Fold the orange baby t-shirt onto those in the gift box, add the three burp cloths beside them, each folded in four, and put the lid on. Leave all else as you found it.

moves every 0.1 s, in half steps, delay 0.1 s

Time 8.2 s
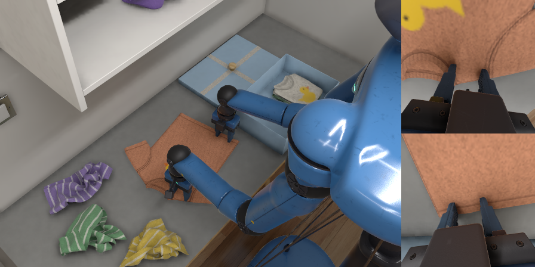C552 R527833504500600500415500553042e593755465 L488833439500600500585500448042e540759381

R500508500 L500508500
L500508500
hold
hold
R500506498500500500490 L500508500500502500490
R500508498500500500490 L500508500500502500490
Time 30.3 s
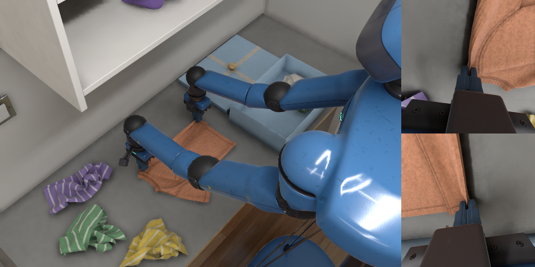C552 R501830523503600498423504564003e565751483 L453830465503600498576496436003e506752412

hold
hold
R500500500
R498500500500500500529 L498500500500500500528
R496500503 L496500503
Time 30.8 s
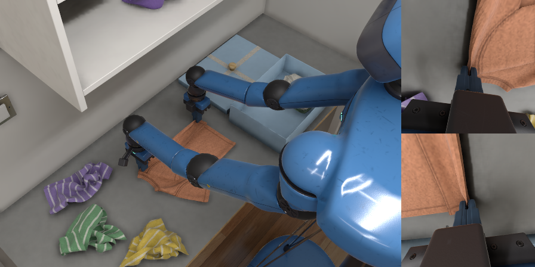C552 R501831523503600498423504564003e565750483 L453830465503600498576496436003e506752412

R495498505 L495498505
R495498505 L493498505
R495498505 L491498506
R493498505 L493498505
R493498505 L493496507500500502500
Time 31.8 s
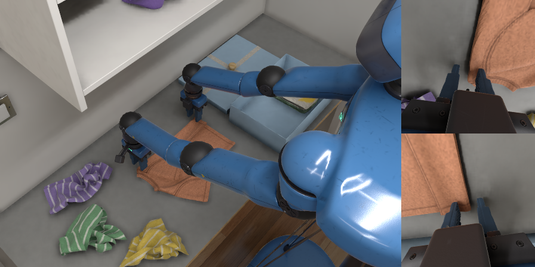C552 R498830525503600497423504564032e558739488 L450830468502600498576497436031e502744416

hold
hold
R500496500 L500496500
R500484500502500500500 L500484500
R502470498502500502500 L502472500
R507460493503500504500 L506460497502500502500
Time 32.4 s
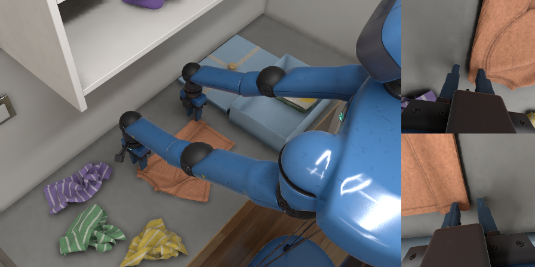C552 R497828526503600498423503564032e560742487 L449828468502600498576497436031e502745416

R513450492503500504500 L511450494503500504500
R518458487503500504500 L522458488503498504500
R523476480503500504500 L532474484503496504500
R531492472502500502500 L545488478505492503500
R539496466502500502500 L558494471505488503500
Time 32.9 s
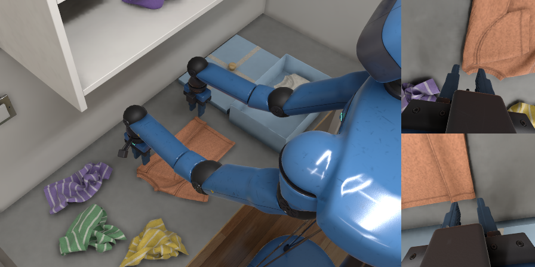C552 R501818523499600501423499564032e570758480 L454818466499600500577501437031e510758409

R546496461502500502500 L573496464503486504500
R551496456502500502500 L580494461503482504500
R553498456502500502500 L584496460502480502500
R551500456 L582498460502480500500
R545502459500500500500 L577502464500480500500
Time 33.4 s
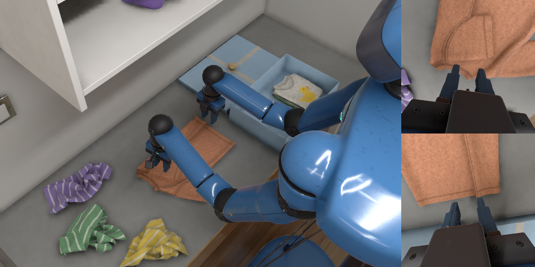C552 R514817512497600504423495564032e584771470 L473816456495600504586506449031e527774396

R542504464 L571508467500480498500
R541512466 L570514469499480496500
R539520466497500496500 L568522469497480496500
R537524467 L564528470495480495500
R533526471497500496500 L558530473497482492500
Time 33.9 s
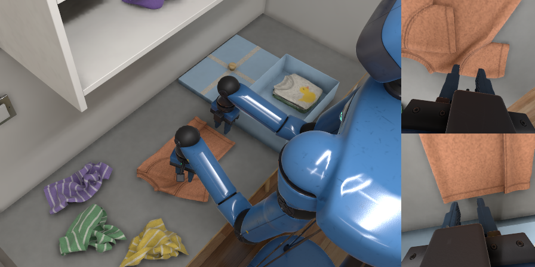C552 R526820501498600503423496564032e597779461 L495819446496600503595505468031e543782382

R528524477495500497500 L547526479497484494500
R521520482495500497500 L536522483497486496500
R514512489 L523514490497492496500
R505504495500500498500 L509506496
hold
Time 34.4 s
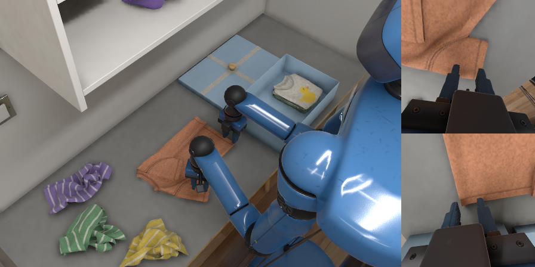C552 R532825496500600500423500564032e602781458 L505825442500600500598500479031e547784377

hold
R500500500500500500496 L500500500500500500497
R500504500 L502504498500498500500
R500510500 L503510495
R500516500 L505516493500498500500
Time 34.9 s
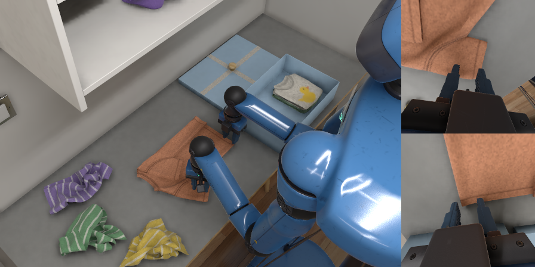C552 R532826496500600500423500564032e602781458 L505826442500600500598500480028e547784377

R500520500 L507520493500496500500
R500520500 L506522491500496500500
R500520498 L506520491502496500500
R500518498 L505516493502496500500
R500512500498500500500 L503512495
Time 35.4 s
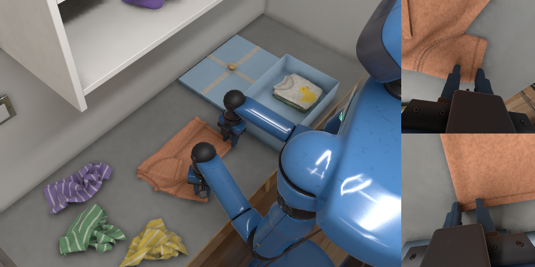C552 R532831496500600500423500564028e602781458 L506831440500600500599500483028e549784374

L502508498500498500500
R500502500
hold
hold
R500502500
R500504500 L500502500
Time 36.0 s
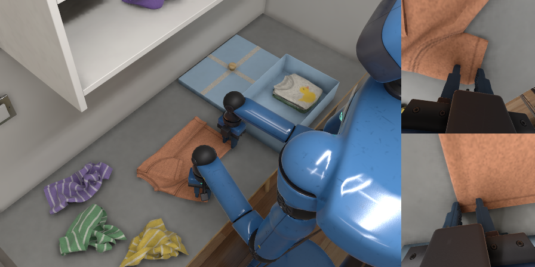C552 R532832496500600500423500564028e602781458 L507833439500600500599500485028e550784373

R500506500 L500504500
R502506500 L500506500
hold
R500504500 L500504500
R500504500500500500497
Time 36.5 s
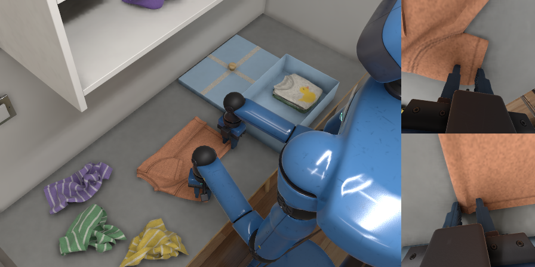C552 R532833496500600500423500564029e602781458 L507833439500600500599500485028e550784373

R500504500500500500490
R500504500500500500497
R500504500500500500490
R500504500500500498490
R502504500500500498509
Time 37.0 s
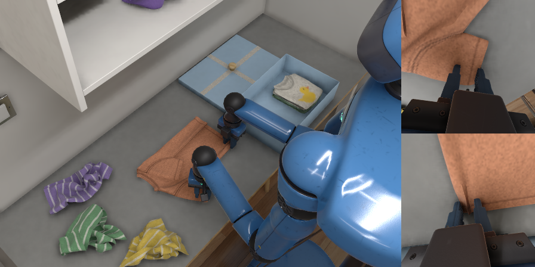C552 R532833496499600500423499564019e602781458 L507834439500600500599500485028e550784373

hold
L500504500
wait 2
R500504500498500500490 L500504500500500500490
R500506500498500500490 L500504500500500500490
R500506502500500500490 L500506500498500500490
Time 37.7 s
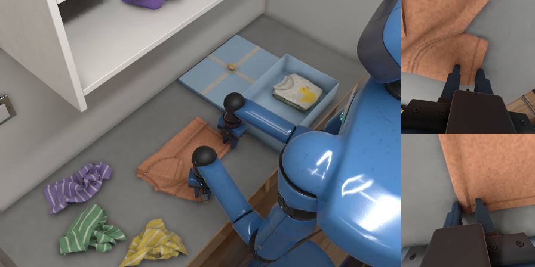C552 R532833496500600500423500564028e602781458 L507833439500600501599500485028e550784373

hold
R500506500500500498490 L500504500500500500490
R500506498500500498491 L500504500500500500490
R500506500498500498491 L500504500500500500490
R502506500498500500491 L500504500500500500490
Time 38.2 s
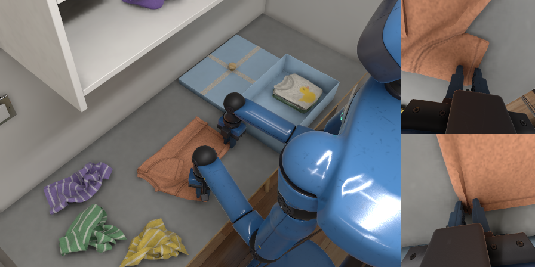C552 R532833496500600501423499564016e602781458 L507833439500600500599500484019e550784373

R502506498500500500495
R502506498500500498500 L500504498500500500495
hold
hold
hold
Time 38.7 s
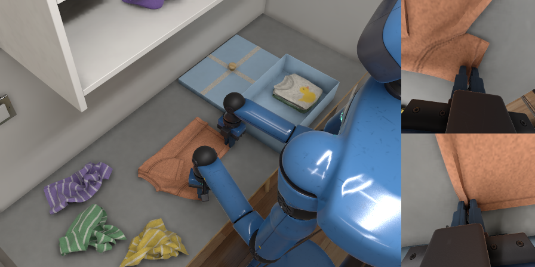C552 R532833496500600501423500564009e602781458 L507834439500600501599500484008e550785373

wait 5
L500506500
hold
hold
L500504500
hold
hold
hold
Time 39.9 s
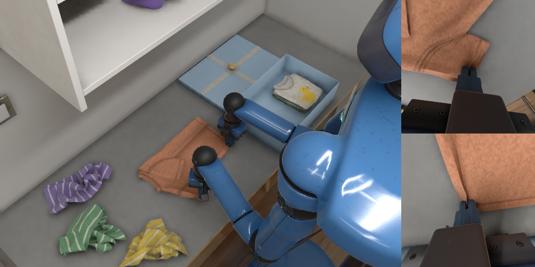C552 R532833496500600501423500564003e602781458 L507834439500600501599500484002e550785373

L500506500
hold
hold
hold
L500504498
hold
hold
L500506500
R502504500
hold
R500506500
L500504500
hold
hold
L500506500
hold
hold
hold
hold
L500504500
hold
hold
L500506500
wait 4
R502508500
L500504500
R500506500
hold
hold
R500502500500500502500 L500496500502504502500
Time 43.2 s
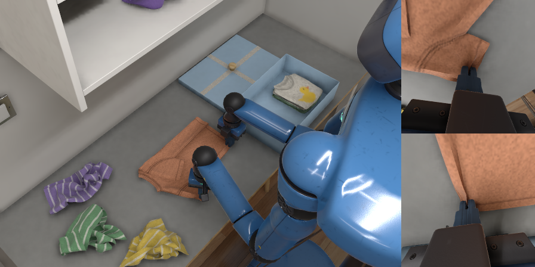C552 R532833496500600500423500564003e602781458 L507834439500600501599500484002e550785373

R500498500503500504500 L498486500505508505500
R498492502503500504500 L496476503506512511500
R498484502503500506500 L495468505508516513500
R496480503505500507500 L491462506508518513500
R495480505505500507500 L487460508509518515500
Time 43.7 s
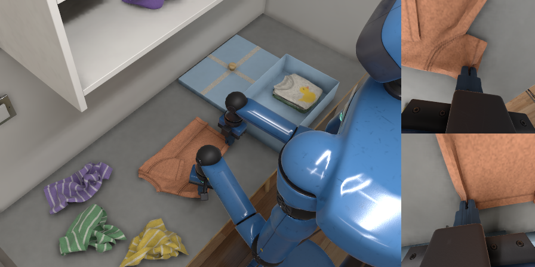C552 R532831496496600503423495564003e604782457 L506828440492599507596509474002e552785370

R491480508505500507500 L483462515507520515500
R489482508505500505500 L477464520507520515500
R488486510505500503500 L476468523504518511500
R488488510 L473474521501518506500
R488490510 L473478521498518502500
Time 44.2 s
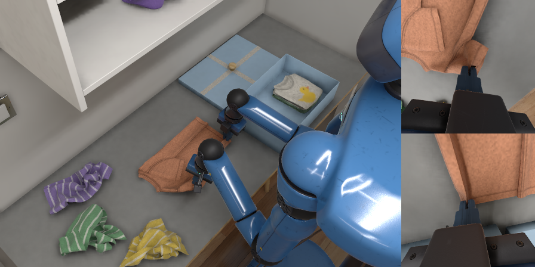C552 R529826498491599507424488564003e604782457 L500818445482597514588522458002e551785371

R486490511 L472480523498516500500
R486490511498500498500 L472482525496516499500
R486492513 L470484526494516499500
R486494513498500498500 L468486526494514499500
R486494513 L468490526494514499500
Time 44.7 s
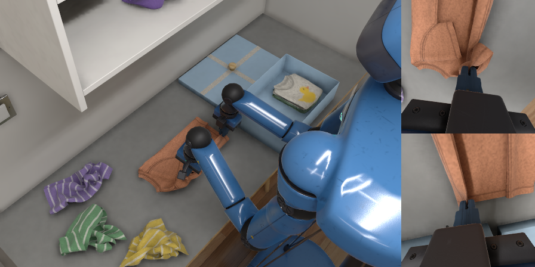C552 R525824502492600506424490564003e598780461 L491813452485598513580520443002e543782383

R486496513498500498500 L468494526493516497500
R486498513497500496500 L468498526493516497500
R484500513 L468502526493516497500
R486502513499500496500 L470504526493516495500
R486502511497500496500 L470506526493516495500
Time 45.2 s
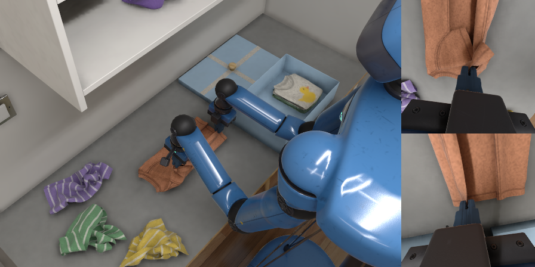C552 R521824506495600504423494564003e592777464 L482813459490599508571513430002e534777393

R486502511497500496500 L470508526493516495500
R486504513497500496500 L470510526495516495500
R486504513 L470512524495516495500
R488506510498500498500 L471514522495516495500
R488506510498500498500 L475516521495518497500
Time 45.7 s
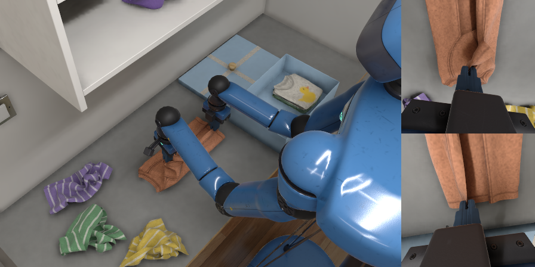C552 R517825508498600502423497564003e588774467 L475816466496600503561505421002e527771401

R488510510498500498500 L477522520495520497500
R489512508498500498500 L477528520495520497500
R491514508498500498500 L479532518497518496500
R493514507500500498500 L484534513497520496500
R495514505500500498500 L487532508497520496500
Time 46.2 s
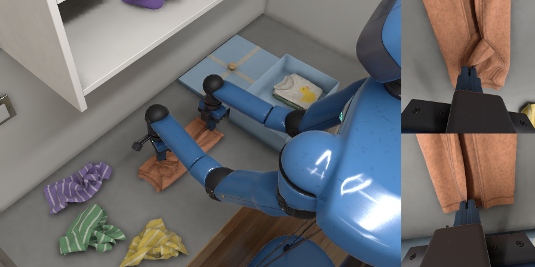C552 R514828511500600500423500564003e583771471 L468824471501600499543499410002e518762410

R496514501498500498500 L491530506499516496500
R498510500 L497526505500514498500
R500508500 L500520502498510498500
R500504500 L500510500500506498500
R500500500500500498500
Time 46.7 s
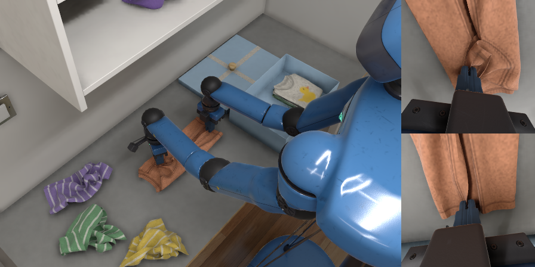C552 R513831512501600499423502564003e582770472 L467830472503600497533496406002e515758413

hold
R500500500500500500500
hold
L499498496
R500498500 L499496492
L498494488500500502500
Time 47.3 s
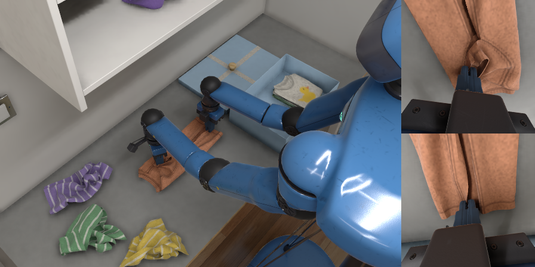C552 R513831512501600498423502564003e581769472 L467830472503600498533497406002e515759412

R498496500 L498494488
L498496488
R500496500 L498496488
R500498500
hold
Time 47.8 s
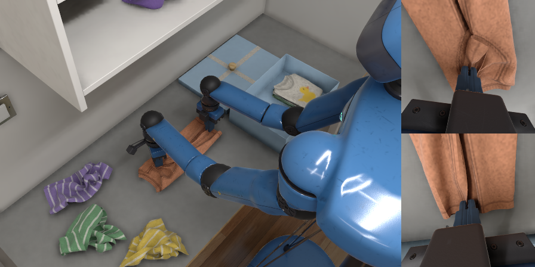C552 R513830512501600498423502564003e581769472 L466829469503600498533497405002e516761410

hold
hold
R496498503502500502525 L498498502500500500527
R495498505 L497498505
R493498505 L495498507
R493496507 L496498509
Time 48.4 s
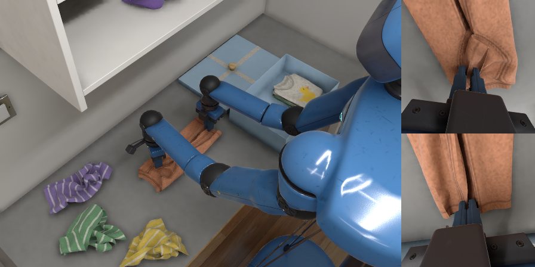C552 R512830512501600499423501564012e581769472 L466829469503600498533497406019e516760410

R493496507 L495498507
R493496507 L495498507
R493496505 L495498507
R493496505 L497498507
hold
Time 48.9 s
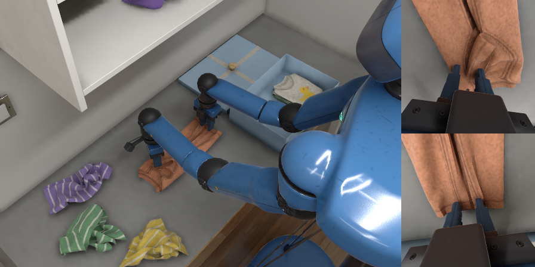C552 R510830514501600499423501564028e578767474 L464829471503600498533497406029e514758413

hold
L500498500
hold
R500498500 L500496500
R500484500 L498482502500496502500
R500466500502502502500 L498466502503492506500
R502452498505504503500 L501454504505490507500
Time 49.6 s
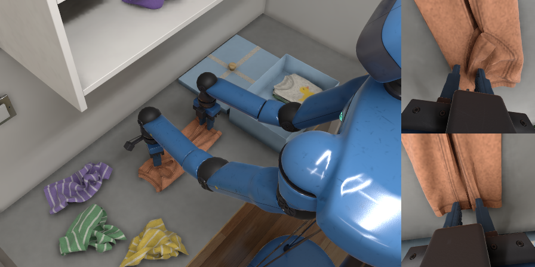C552 R510827515501600500424501564028e578767474 L464826472501600498535498406029e515758412

R504448497505506505500 L503450504505488507500
R506456497503508506500 L503458506505484505500
R508470497503508506500 L505474505504480501500
R509478494503510506500 L505482507504478501500
R514482489501514506500 L507486507504478501500
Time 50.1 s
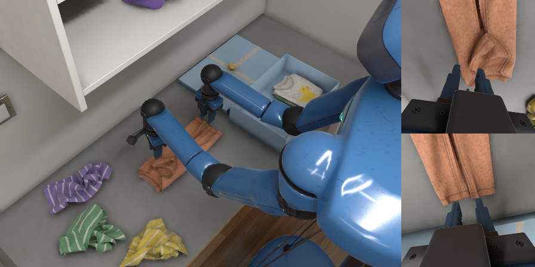C552 R511816514495600504428494569028e582770471 L465815473497600503548504413029e517762410

R518482487501516506500 L511488506504478501500
R523482483501518506500 L514488508502478502500
R527484481501522508500 L516488507502478500500
R531486480501524508500 L518490509504476499500
R534488477501526508500 L520492509504476501500
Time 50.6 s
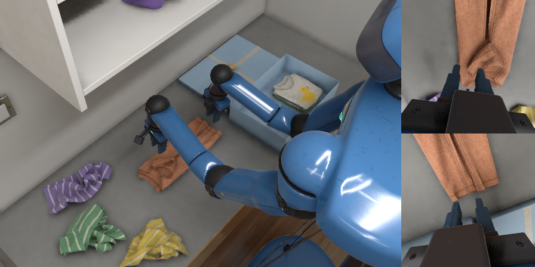C552 R517811510490599507442489581028e590776466 L468812476495600505566507425029e520763410

R538490473501528508500 L522492510502476502500
R541492470501530506500 L524494510502474500500
R545492469499532506500 L526494509502472500500
R549494467499534508500 L528496509502472500500
R550494464499536508500 L528496511502472500500
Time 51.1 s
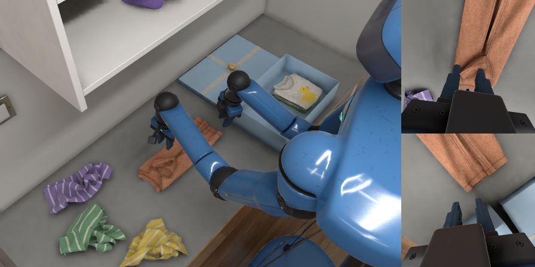C552 R527809503485598511465485593028e600780460 L474811478493600506581509442029e523765410

R551496466499534508500 L528498511502474500500
R547498469499532508500 L526498509502476500500
R540500474499526506500 L522500508502480500500
R529500480499520504500 L517500505502486498500
R516500489498512502500 L511500502500492498500
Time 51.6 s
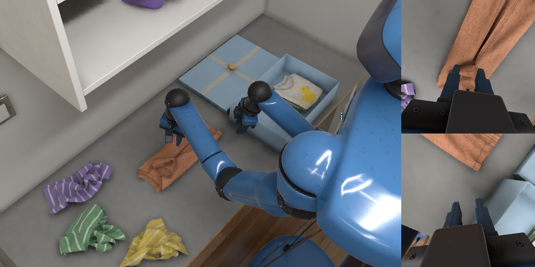C552 R541808494481597516498484599028e617785450 L481810481492599506593510464029e527766410

hold
hold
hold
hold
B505494500
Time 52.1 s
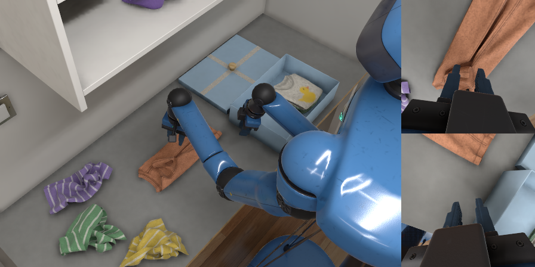C552 R542808493481597516502484599028e617785450 L482810481492600506594509466029e528766411

B513485500
B520478500
B522476500
B519479500
B511488500
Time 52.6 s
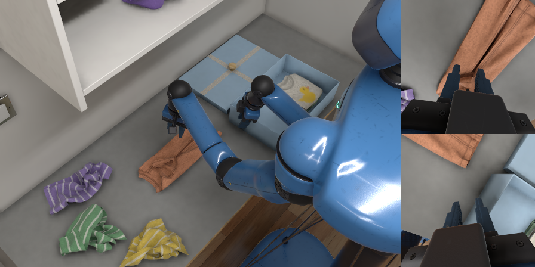C552 R541808506481597516502484599028e617785464 L482811495492600506594509466029e527766425

R500494490
hold
hold
hold
hold
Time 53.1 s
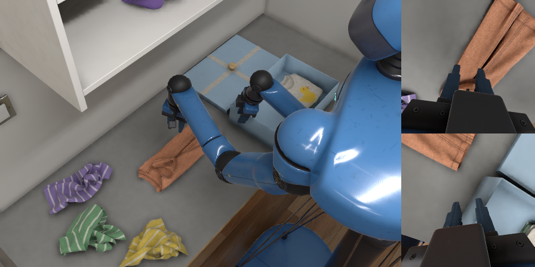C552 R541807506481597516502484599028e616785465 L482810495492599507594510466029e527766425

hold
hold
hold
hold
L502498500500498500506
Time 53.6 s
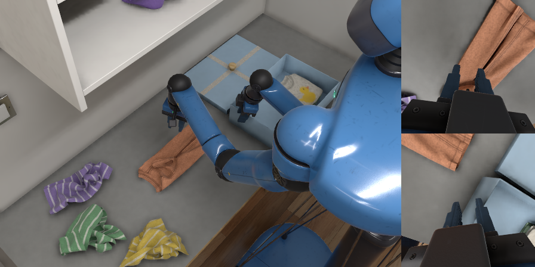C552 R541808508481597516502484599028e616785465 L482810497492600506594509466029e527766426

R502498500 L507500505500494498500
R506498497500502500500 L512502510500488498500
R509494494500504500500 L519502513500480498500
R512492490498504502500 L525500512497476496500
R514490487498506502500 L529500513497472496500
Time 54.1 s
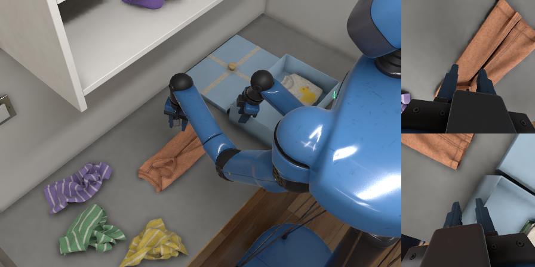C552 R543807507481597516503484599028e618785464 L485811498493600505597508477035e528765428

R514490487500510502500 L529502515499468496500
R514492489501510504500 L530502517499468494500
R514494489499510504500 L528502517499468494500
R512492490499512506500 L528506517499470496500
R512492490499514506500 L527506515499470496500
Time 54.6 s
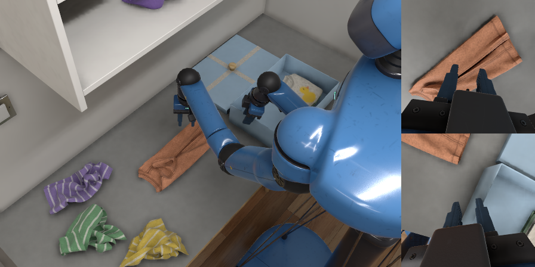C552 R546805504480596517512485598028e622785462 L492811502496600502600504504035e529764431

R514494487499516506500 L525506516499470496500
R514494487499516508500 L525506516500470498500
R512496490499516508500 L525508516500470498500
R512496490499516508500 L523510514500470498500
R512498490499516508500 L521512514500472498500
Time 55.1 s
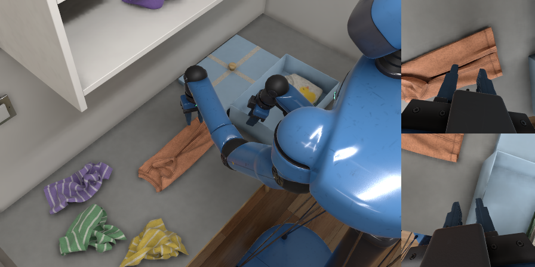C552 R550803501475595520529487595028e629785459 L500814507499600500594501535035e532762434

R512496490499516508500 L521512514502472498500
R512498490499518508500 L521512514502472500500
R512498490500518510500 L521514514500472500500
R513498492500520512500 L519524515500472500500
R513500494499522514500 L517534513500472500500
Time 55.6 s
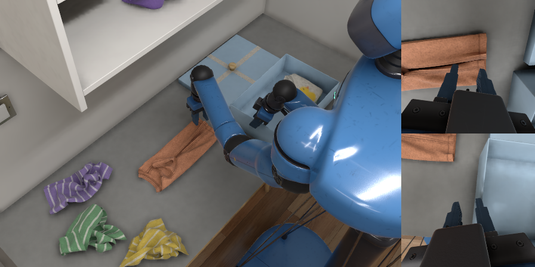C552 R553803498471592524545491589028e637784456 L505818511500600500581500559035e534760437

R513500494499524514500 L514544510500474500500
R511500496499522514500 L512546510500476500500
R509500496498518513500 L510538508502482500500
R508500499499514508500 L507528507502486500500
R504500499499508504500 L504516501
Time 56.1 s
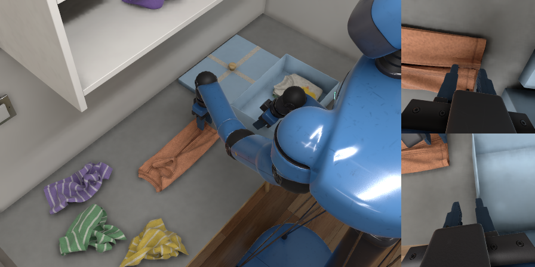C552 R556803497465589529562499578028e646782453 L509829514500600500566500575035e534758440

hold
L500500500500500500500
hold
hold
L496502499500500500504
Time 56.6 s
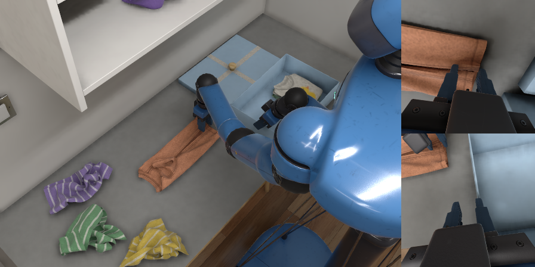C552 R557803497464589530564500577028e646782453 L509830514500600500564500577035e534757440

L493506497
L491508498
L491506498
hold
hold
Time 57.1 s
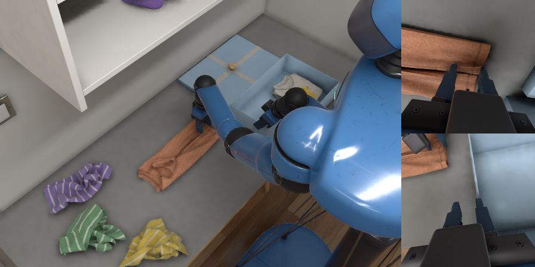C552 R557803497464589530564500577028e646782453 L507832514500600500564500577039e533757440

L500500500
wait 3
L500500500
L502502500
L502504500
L500504500
hold
L500502500
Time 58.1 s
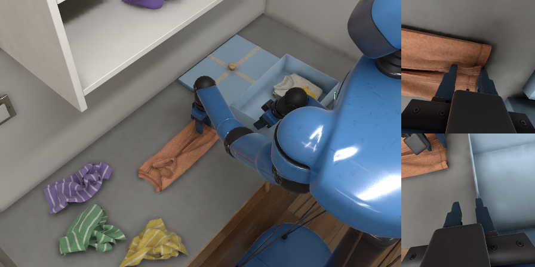C552 R557803497464589530564500577028e646782453 L507833514500600500564500577039e533757440

hold
L500502500
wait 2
L500502498500500500490
L500502498500500500490
L500504500500500500490
hold
